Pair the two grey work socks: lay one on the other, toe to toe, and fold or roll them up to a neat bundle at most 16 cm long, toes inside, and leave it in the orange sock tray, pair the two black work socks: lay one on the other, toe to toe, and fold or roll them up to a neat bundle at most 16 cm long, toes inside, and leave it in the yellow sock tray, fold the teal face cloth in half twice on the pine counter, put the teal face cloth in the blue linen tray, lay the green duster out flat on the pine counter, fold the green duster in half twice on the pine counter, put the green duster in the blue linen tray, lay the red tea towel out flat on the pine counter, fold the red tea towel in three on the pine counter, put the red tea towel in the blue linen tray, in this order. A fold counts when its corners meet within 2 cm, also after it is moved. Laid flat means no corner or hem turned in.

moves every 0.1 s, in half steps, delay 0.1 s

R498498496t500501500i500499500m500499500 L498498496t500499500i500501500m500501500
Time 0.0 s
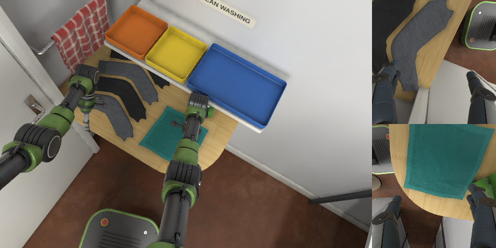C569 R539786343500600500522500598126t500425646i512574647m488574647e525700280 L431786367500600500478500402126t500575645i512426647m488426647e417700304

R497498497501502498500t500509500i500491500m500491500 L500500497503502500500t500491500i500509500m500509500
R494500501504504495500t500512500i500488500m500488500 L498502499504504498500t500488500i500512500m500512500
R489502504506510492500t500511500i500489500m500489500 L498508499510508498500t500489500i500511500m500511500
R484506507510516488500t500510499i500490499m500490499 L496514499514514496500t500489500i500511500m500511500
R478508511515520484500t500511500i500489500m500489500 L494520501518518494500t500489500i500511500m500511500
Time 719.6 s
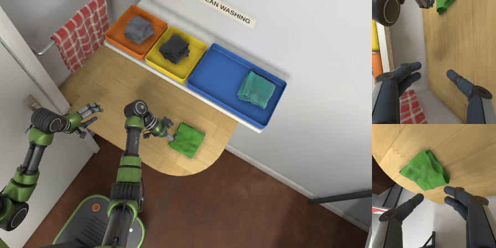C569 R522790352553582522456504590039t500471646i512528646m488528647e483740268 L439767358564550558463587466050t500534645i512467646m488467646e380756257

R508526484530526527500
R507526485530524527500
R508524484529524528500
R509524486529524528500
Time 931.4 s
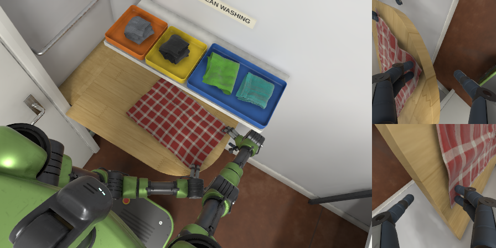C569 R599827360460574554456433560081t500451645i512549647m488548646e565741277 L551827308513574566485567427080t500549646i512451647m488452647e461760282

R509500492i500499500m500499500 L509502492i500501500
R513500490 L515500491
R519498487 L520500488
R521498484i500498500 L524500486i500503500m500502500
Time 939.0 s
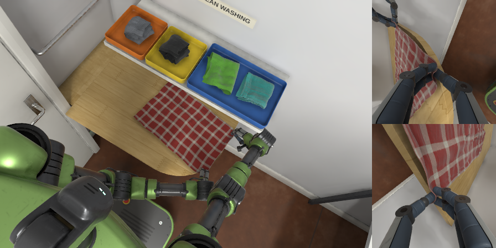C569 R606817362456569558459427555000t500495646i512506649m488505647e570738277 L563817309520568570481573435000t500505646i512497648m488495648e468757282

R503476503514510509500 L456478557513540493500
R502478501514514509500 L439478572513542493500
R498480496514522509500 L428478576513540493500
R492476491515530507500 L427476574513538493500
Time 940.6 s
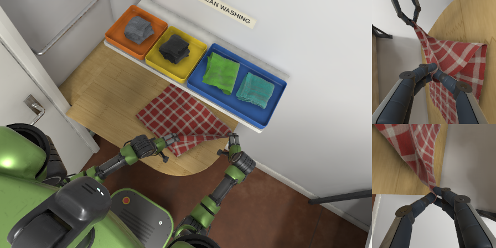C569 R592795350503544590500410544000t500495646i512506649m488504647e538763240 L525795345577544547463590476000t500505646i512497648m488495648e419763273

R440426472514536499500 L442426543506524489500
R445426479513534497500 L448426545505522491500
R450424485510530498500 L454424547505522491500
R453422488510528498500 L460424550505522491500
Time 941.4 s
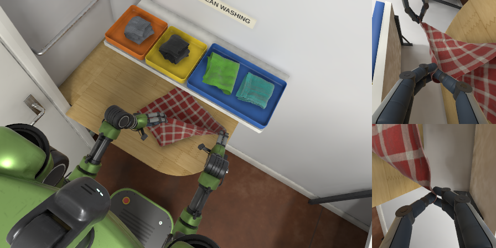C569 R576770343537533587513406531000t500495646i512506648m488504646e526765225 L510770361591533527469594490000t500505646i512497648m488495648e429765277

R456416500508528496500 L483416566503522493500
R459416503508526496500 L485418565503522493500
R463422504508524496500 L491422562503520493500
R469430506507520498500 L496430553502518494500
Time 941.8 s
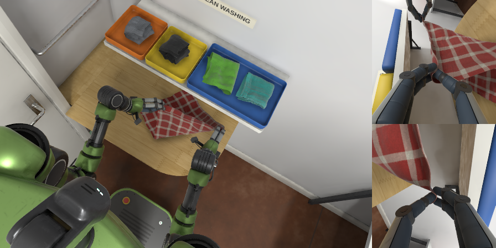C569 R569757343550529581515404525000t500495646i512506648m488504646e527765229 L507757371595529516472596495000t500505646i512497648m488495648e435764293

R477444507505516497500 L497444542501514496500
R483458505504512498500 L499458527501510496500
L500474516
hold
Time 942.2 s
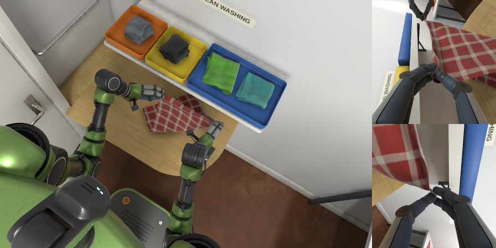C569 R566749345557526578515404521000t500495646i512506648m488504646e528765233 L507749377596526509474596497000t500505646i512497648m488495648e437762302

L500494500
hold
hold
hold
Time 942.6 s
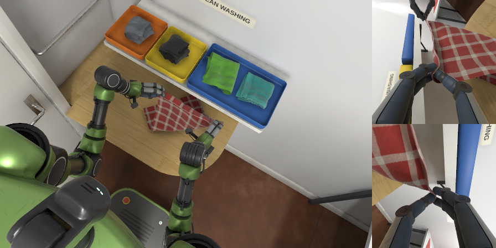C569 R566748345558526577516403520000t500495646i512506648m488504646e528764234 L507748378596525508475597498000t500505646i512497648m488495648e437762303

hold
hold
R503500497 L503500497
hold
hold
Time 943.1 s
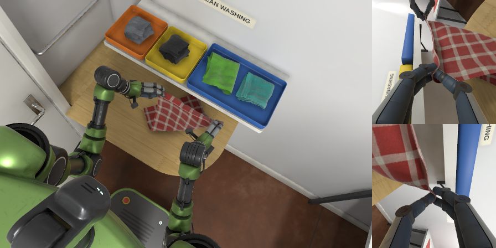C569 R566748345558526577516403520000t500495646i512506648m488504646e528764234 L507748378596525508475597498000t500505646i512497648m488495648e437762303

hold
hold
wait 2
B497504500
B491513501
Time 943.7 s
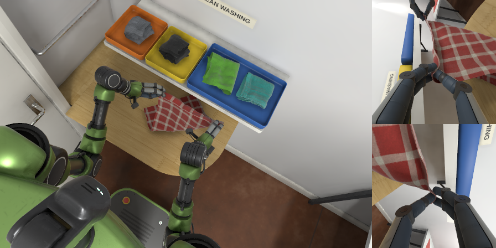C569 R566748345558526577516403520000t500495646i512506648m488504646e527764234 L507748378596526508475597498000t500505646i512497648m488495648e437762303

B482526501
B474538501
B468546501
B465549502
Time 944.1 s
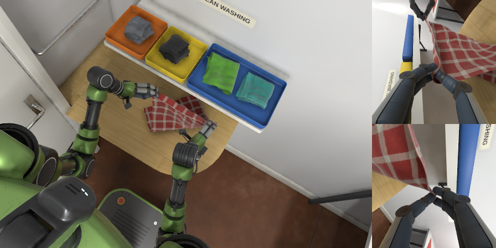C569 R553748344558526577516403520000t500495646i512506648m488504646e510764232 L494748377596526508474597498000t500505646i512497648m488495648e420762301

B466547502
B471541502
B479531501
B487518501
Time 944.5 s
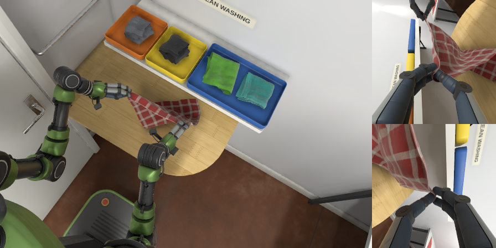C569 R527747342558525578515403520000t500495646i512506648m488504646e489764231 L467748375596525509475597498000t500505646i512497648m488495648e398762300

hold
hold
hold
hold
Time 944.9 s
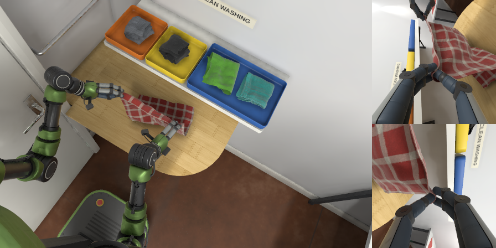C569 R525748342558526578516403521000t500495646i512506648m488504646e487764231 L466748374596526509474597498000t500505646i512497648m488495648e396762299

L491498498500500500500
hold
hold
hold
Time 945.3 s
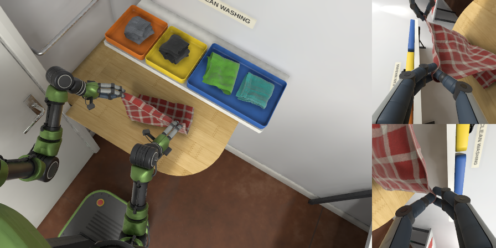C569 R524748342558526578515403521000t500495646i512506648m488504646e487764231 L465748374596526509474597498000t500505646i512497648m488495648e396762299

hold
hold
hold
hold
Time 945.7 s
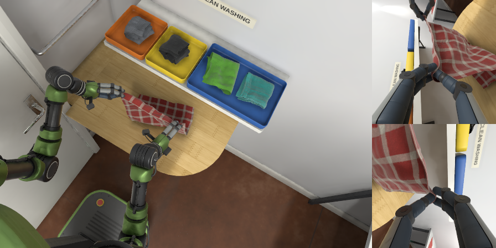C569 R525748342558526578516403521000t500495646i512506648m488504646e487764231 L465748375596526509474597497000t500505646i512497648m488495648e396762299

hold
hold
R500492497e500492503 L500492497e502492501
R501480498e500482503 L501480498e502482501
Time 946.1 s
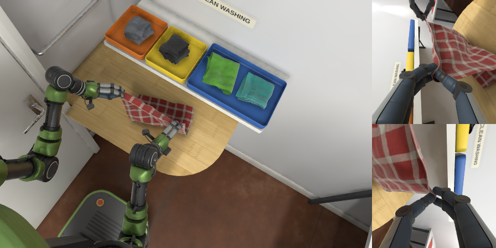C569 R524748342558526578515403521000t500495646i512506648m488504646e487764231 L465748375596526509474597498000t500505646i512497648m488495648e396762299

R500464497e500466503 L500464497e502466501
R500450497e500454503 L500450497e500454503
R500436497e501446506 L500436497e502444507
R500430497e501442508 L500430497e502440507
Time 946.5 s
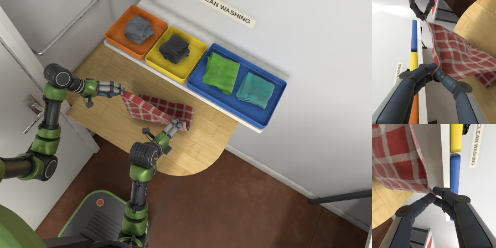C569 R524741342558526578516403521000t500495646i512506648m488504646e487758231 L465741375596526509474597498000t500505646i512497648m488495648e396756300

R500434497e501440506 L500432497e501440506
R498438499e500440503 L500438497e500440503
R498442499e500440503 L498440499e500440500
R500440497e500440503 L498440499e500440500
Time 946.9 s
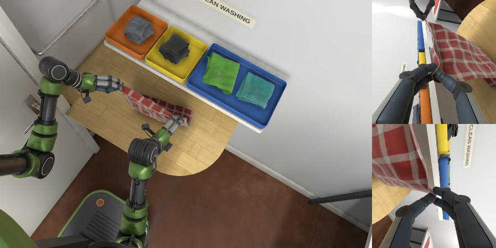C569 R524732342558526578516403521000t500495646i512506648m488504646e487751232 L465732375596526509474597498000t500505646i512497648m488495648e396749300

R500440497e502440501 L500440497e502440501
R500440497e502440501 L500440497e502440501
R500440497e500440500 L500440497e502440501
R500438497e500440503 L500438497e500440503
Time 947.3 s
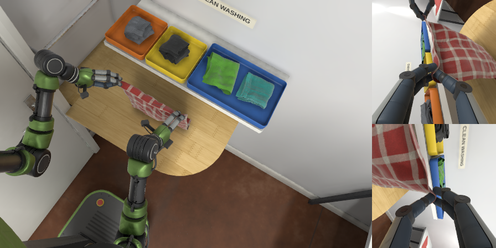C569 R524723342558526578516403521000t500495646i512506648m488504646e487742232 L465723375596526509474597498000t500505646i512497648m488495648e396740300

R500440497e502442501 L500440497e502440501
R500440497e500442503 L500440497e502442501
R500442497e500442503 L500440497e502442501
R500444497e500442500 L500442497e500442500
